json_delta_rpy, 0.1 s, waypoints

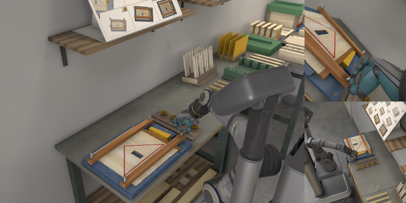R 320 -122 67, 0 0 -100, 100 0 0, 5, tips 14 26 91, 15 49 91, 6 37 56. Base. Camera -221 674 807, 56 -64 -53, -75 -66 -1

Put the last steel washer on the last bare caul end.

{"arm": {"position": {"x": 1.6, "y": -0.8, "z": -2.3}, "rotation": {"roll": -0.3, "pitch": 0.3, "yaw": -0.2}, "grip": 0.00, "thumb": {"thumb_x": 0.8, "thumb_y": 3.1, "thumb_z": -1.2}, "index": {"index_x": 0.9, "index_y": -4.0, "index_z": -1.7}, "middle": {"middle_x": 0.0, "middle_y": 0.0, "middle_z": 0.1}}, "base": {"forward": -0.1, "left": 0.6, "turn_left": 0.0}}
